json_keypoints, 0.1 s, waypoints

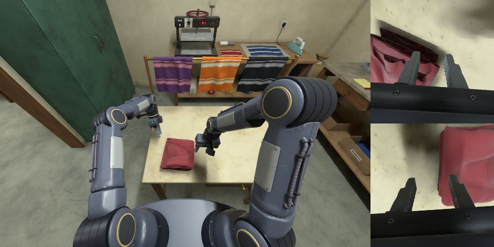R 415 -87 942, 2 19 -98, -1 98 19, 49. L 563 165 884, -44 -20 -88, 90 -1 -45, 36. Base. Head 0 50. Camera 52 0 1600, 64 0 -77, 0 -100 0
{"right": {"points": [413.0, -110.3, 1059.7, 415.7, -121.2, 935.4, 414.8, -53.6, 948.5]}, "left": {"points": [615.9, 189.9, 988.6, 588.4, 165.3, 871.1, 538.4, 165.7, 896.0]}, "base": [0.0, 0.0, 0.000], "head": [0.000, 0.872]}

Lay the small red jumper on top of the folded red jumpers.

{"right": {"points": [412.9, -110.1, 1060.8, 413.1, -123.3, 936.6, 413.6, -55.4, 948.5]}, "left": {"points": [617.1, 186.3, 979.3, 588.8, 161.5, 861.9, 538.9, 161.8, 887.2]}, "base": [0.1, -0.3, 0.001], "head": [0.002, 0.871]}
